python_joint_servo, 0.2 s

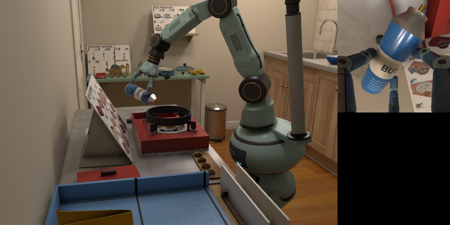R joints 45 10 108 36 42 -108, 397 -301 166, 39 0 -92, 71 64 30, 71, tips 0 -44 147, 37 23 147, -37 22 147. Torso joints 180. Base. Camera 763 1221 535, -30 -91 -29, -95 31 0
arm.servo_j([0.791, 0.173, 1.892, 0.631, 0.740, -1.881])
arm.gripper.move(0.071)
arm.move_thumb(0.000, -0.044, 0.147)
arm.move_index(0.037, 0.023, 0.147)
arm.move_middle(-0.037, 0.022, 0.147)
torso.move(0.180)
base.move(0.000, 0.000, 0.000)

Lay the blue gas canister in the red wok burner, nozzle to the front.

arm.servo_j([0.716, 0.137, 1.895, 0.434, 0.798, -1.889])
arm.gripper.move(0.057)
arm.move_thumb(0.000, -0.023, 0.142)
arm.move_index(0.030, 0.009, 0.145)
arm.move_middle(-0.030, 0.010, 0.145)
